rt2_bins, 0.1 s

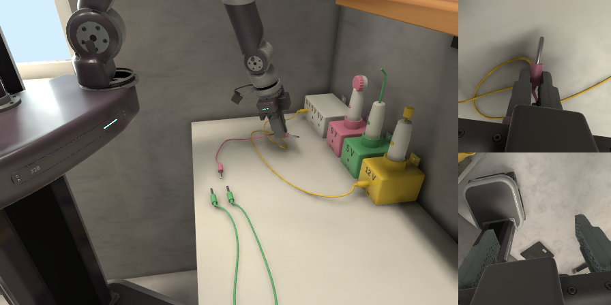R 262 -357 262, 0 0 -100, 0 -100 0, 94. L 407 418 68, 24 18 -95, 2 -98 -18, 13. Base. Camera 584 -338 477, -35 78 -52, 92 38 -4

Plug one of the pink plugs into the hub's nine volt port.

0 128 128 128 128 128 128 0 137 137 127 131 127 141 254 128 128 128
